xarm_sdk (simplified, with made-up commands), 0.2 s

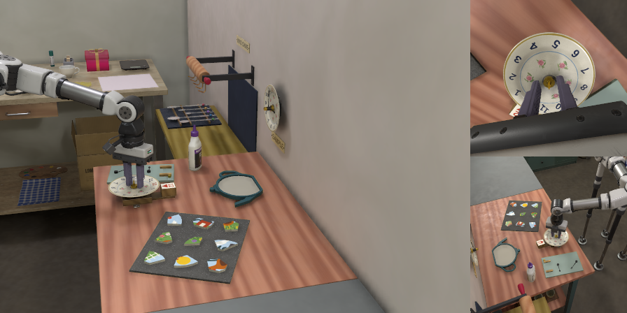R 634 226 54, -1 -2 -100, -77 63 0, 28. Base. Camera 549 -1207 744, 24 89 -39, 97 -26 1
arm.set_servo_cartesian([633.8, 226.1, 54.3, -179.8, -0.9, -129.3])
arm.set_gripper_position(215)
base.move(0.0, 0.0, 0.0)

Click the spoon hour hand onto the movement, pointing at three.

arm.set_servo_cartesian([633.2, 226.2, 54.4, -179.6, -0.8, -125.1])
base.move(-0.1, 0.1, 0.0)
